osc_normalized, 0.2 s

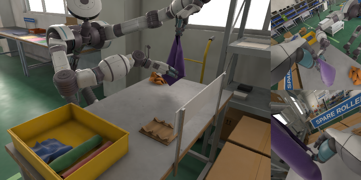R 833 124 1035, 29 81 -51, 94 -34 -1, 28, tips 22 33 153, 30 82 154, 6 82 155. L 828 169 1283, -17 5 -98, 26 97 0, 0, tips 19 -50 153, 29 -64 155, 6 -57 152. Base. Camera 1386 -961 1465, -56 71 -42, 78 62 1

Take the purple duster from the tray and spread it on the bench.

[0.000, 0.004, -0.003, 0.000, 0.000, 0.000, 0.53, 0.000, 0.000, 0.000, 0.000, 0.000, 0.000, 0.000, 0.000, 0.000, 0.000, 0.000, 0.000, 0.000, 0.000, 0.000, 1.00, 0.000, 0.000, 0.000, 0.000, 0.000, 0.000, 0.000, 0.000, 0.000, 0.000, 0.000, 0.000]
